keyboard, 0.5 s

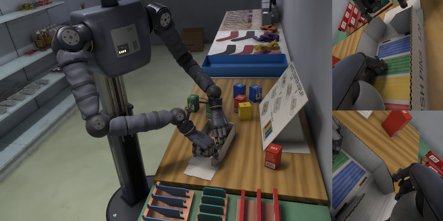R 79 776 941, -1 100 0, 94 1 -35, 53, tips 15 1 124, 15 96 126, 6 43 74, -10 40 66, -21 39 60. L 152 810 1108, 1 100 -4, -3 4 100, 96, tips 14 13 122, 21 -106 124, 3 -103 126, -12 -107 122, -21 -38 55. Base. Camera 825, -6 49 87, 99 12 0

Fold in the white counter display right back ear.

R> d7 f3 w37 q36 j6 x30 thumb 1 17 -6 index 1 -24 -9 middle 0 0 -2 ring 0 0 -2 little 0 0 -3
